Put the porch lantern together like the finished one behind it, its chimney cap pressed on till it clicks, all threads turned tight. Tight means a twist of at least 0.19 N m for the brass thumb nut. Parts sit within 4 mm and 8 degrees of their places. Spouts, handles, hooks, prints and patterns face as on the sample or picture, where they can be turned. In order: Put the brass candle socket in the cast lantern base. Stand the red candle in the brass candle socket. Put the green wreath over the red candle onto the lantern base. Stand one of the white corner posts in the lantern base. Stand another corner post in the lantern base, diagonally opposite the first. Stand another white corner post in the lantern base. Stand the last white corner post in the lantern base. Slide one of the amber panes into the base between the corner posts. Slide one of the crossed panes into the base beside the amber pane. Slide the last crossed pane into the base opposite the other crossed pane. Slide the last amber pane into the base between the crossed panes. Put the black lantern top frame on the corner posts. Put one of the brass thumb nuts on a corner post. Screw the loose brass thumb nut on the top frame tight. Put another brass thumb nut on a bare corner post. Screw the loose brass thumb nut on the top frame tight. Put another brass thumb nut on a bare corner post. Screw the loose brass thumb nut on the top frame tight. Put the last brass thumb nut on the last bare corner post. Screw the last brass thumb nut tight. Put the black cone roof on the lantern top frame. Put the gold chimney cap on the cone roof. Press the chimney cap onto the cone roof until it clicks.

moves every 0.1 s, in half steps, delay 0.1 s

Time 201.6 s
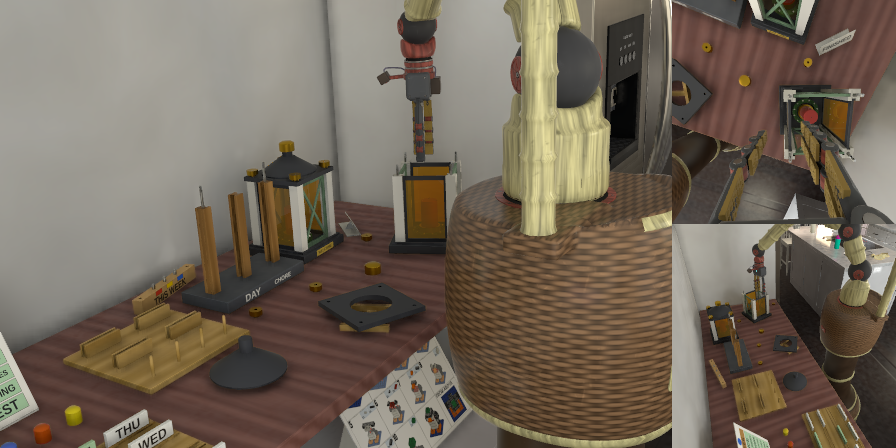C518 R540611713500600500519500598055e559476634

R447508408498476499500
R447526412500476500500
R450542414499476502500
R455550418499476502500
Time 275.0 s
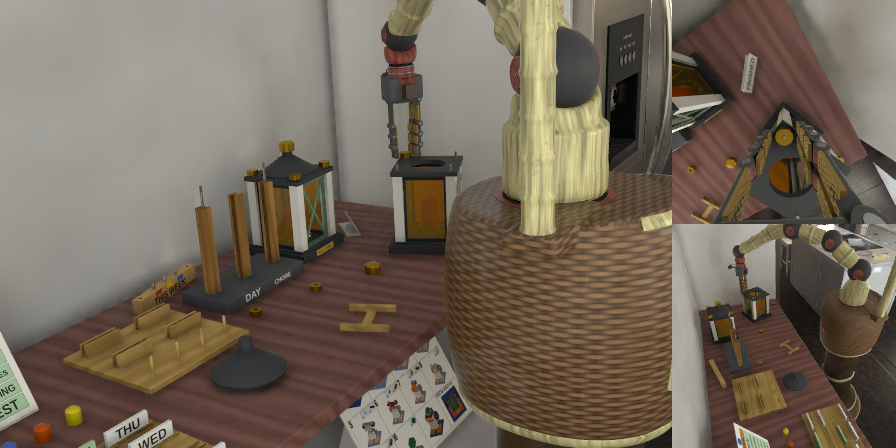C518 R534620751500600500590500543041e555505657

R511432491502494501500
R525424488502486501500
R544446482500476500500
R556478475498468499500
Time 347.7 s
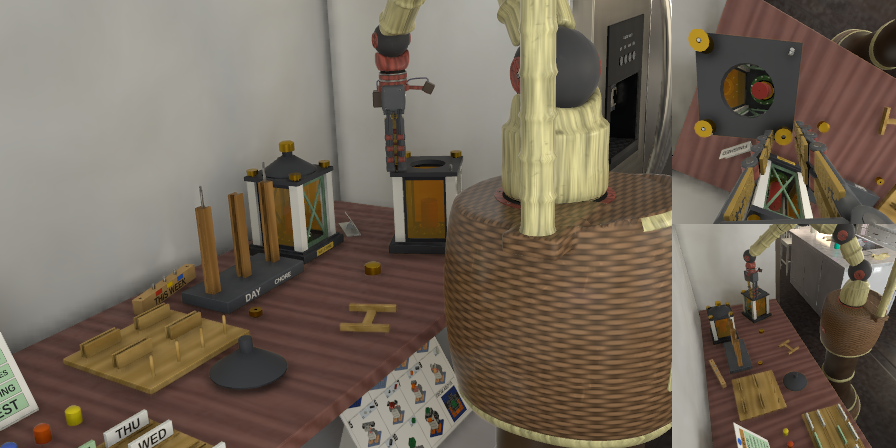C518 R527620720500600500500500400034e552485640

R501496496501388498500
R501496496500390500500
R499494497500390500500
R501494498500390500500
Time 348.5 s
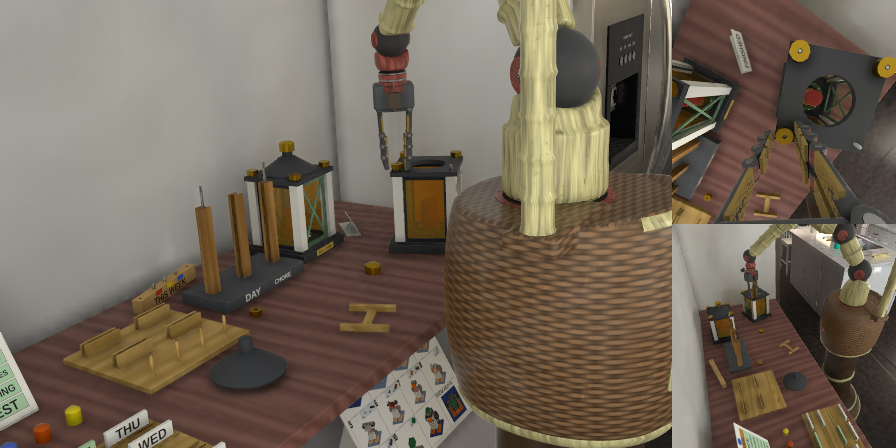C518 R527620720501600499600500504034e551485640

R501496496502496501500
R501496498500500500500
R501496498
hold
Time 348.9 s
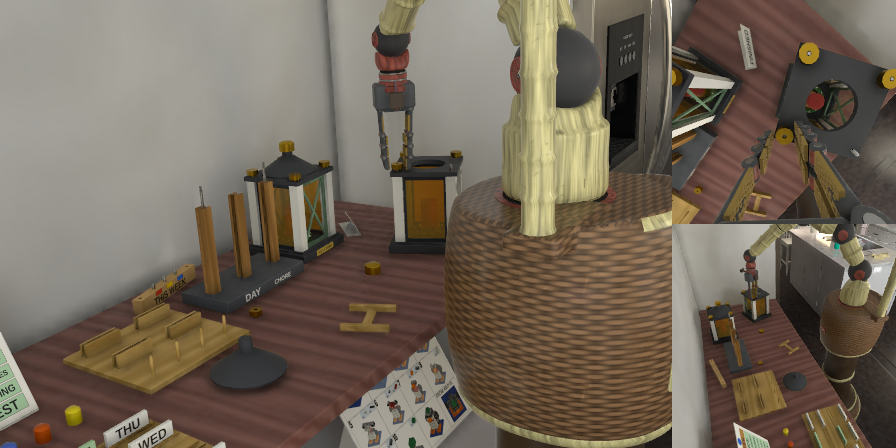C518 R527620720500600500600500508034e552485640

R501496496500500500479
hold
hold
hold
R499496497
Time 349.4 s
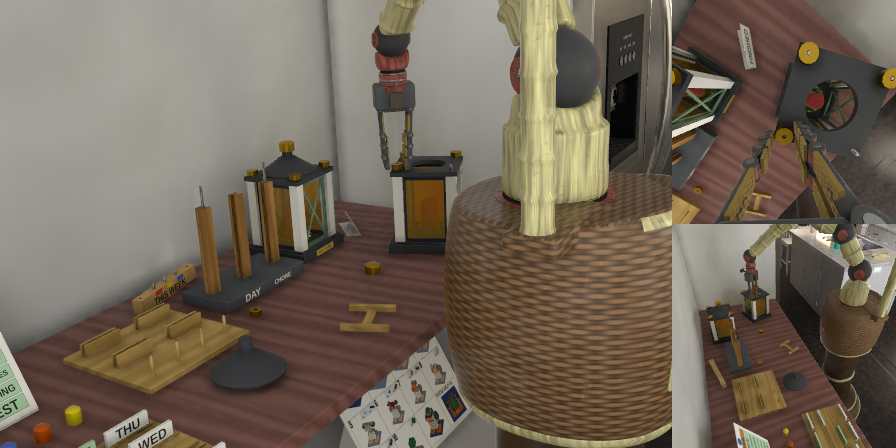C518 R527620720500600499600500508030e552485640

hold
hold
hold
R499496497502508501500
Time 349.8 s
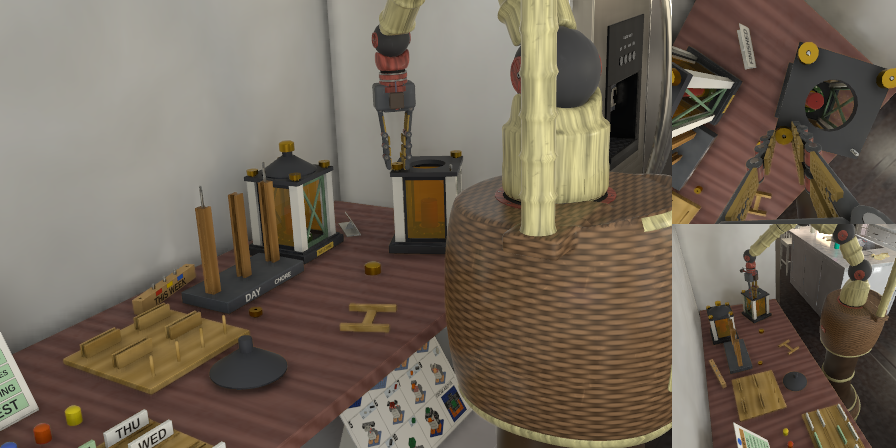C518 R527620720500600499600500508025e551485640

R499496497502546501500
R499496497500588500500
R499496497500606500500
R499496497500610500500
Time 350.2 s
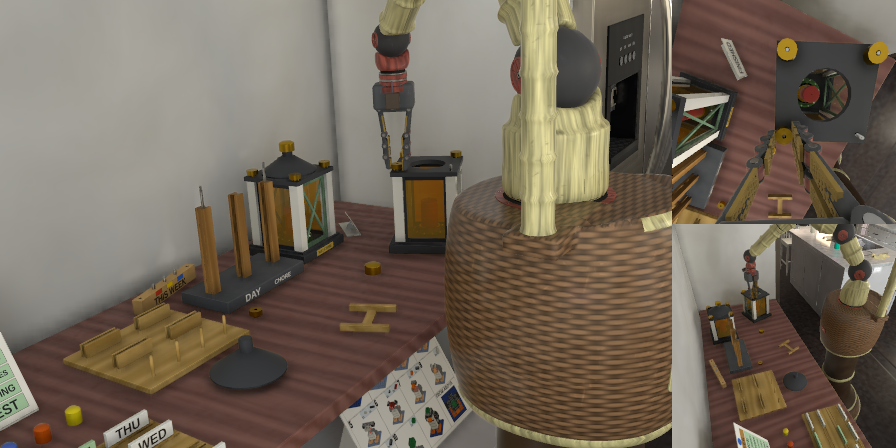C518 R527620720500600500597500474025e551485640

R499496497500612500500
R501496496500612500500
R501496496500610500500
R501496496500610500500
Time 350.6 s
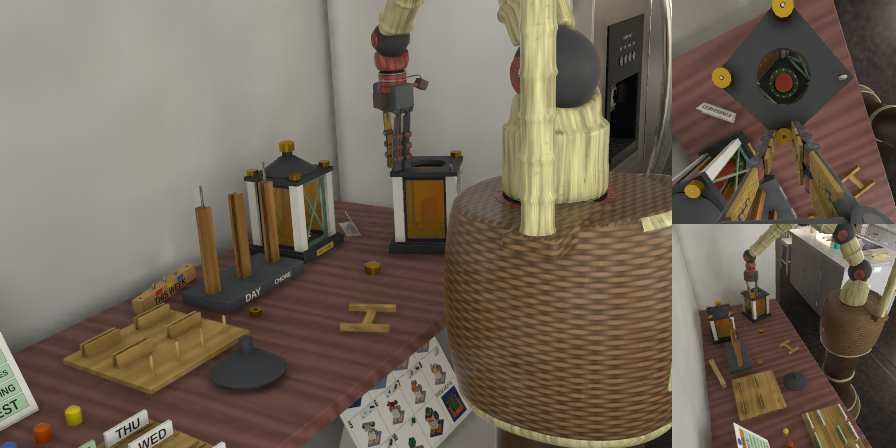C518 R527620720500600500546500411025e551485640

R502496494500612500500
R502496494500612500500
R502496494500610500500
R502496494500610500500
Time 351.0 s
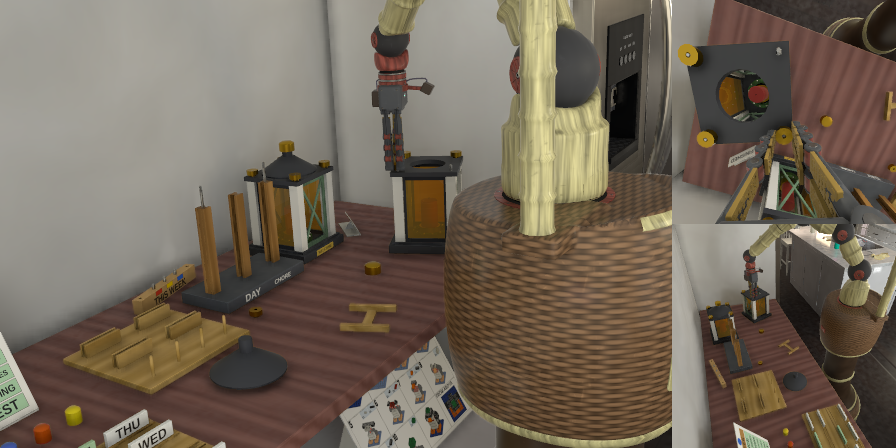C518 R527620721500600500465500406025e551485640

R503496492500612500500
R501496491500612500500
R501496491500612500500
R501496491500610500500
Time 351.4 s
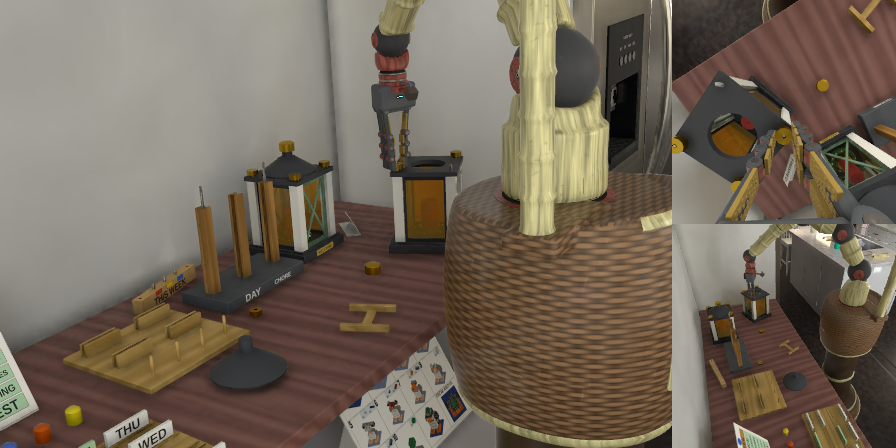C518 R527620721500600500407500462025e552485640

R498496492500610500500
R498496492499612502500
R498496492499612502500
R498496492499610502500
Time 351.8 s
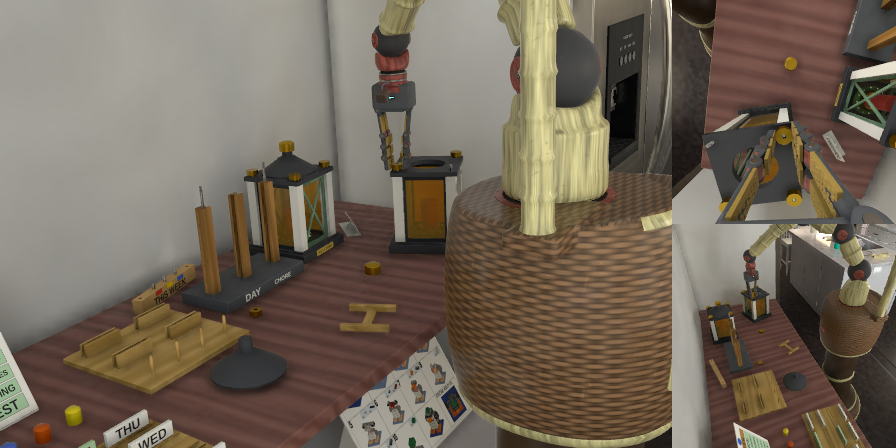C518 R527620721500600500410500543025e552485640

R497496493499610502500
R497496493499612502500
R497496493499612502500
R497496493499610502500
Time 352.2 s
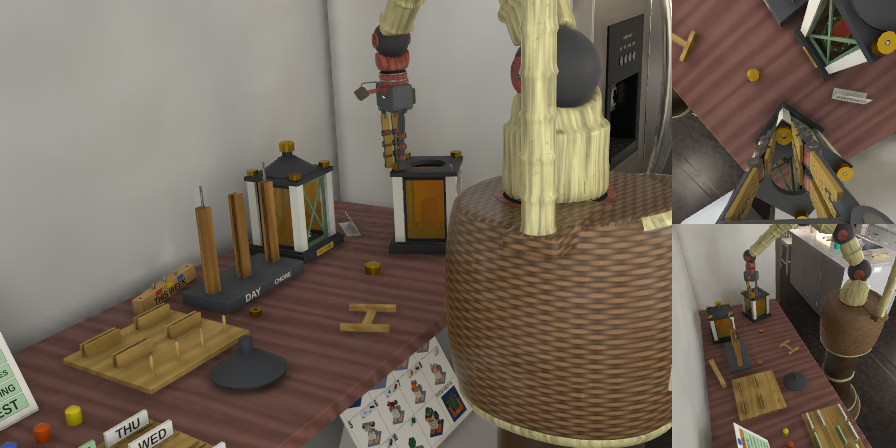C518 R527620721501600500471500596025e551485640

R496496495502610501500
R496496495502610501500
R496496495501612503500
R496496495501604503500
